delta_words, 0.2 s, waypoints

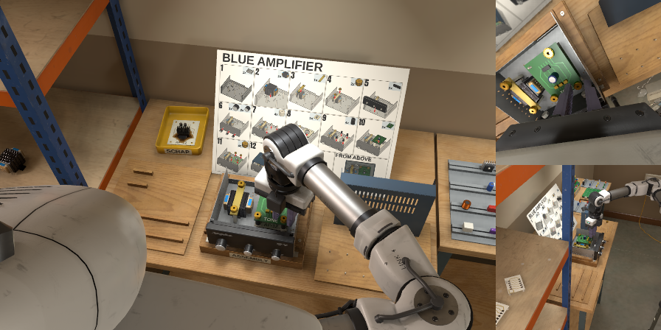R 37 874 574, 0 100 1, 86 1 -52, 23. Base. Camera 961, -3 77 63, 100 4 0

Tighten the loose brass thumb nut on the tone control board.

R away 1 ccw 29 B500500500
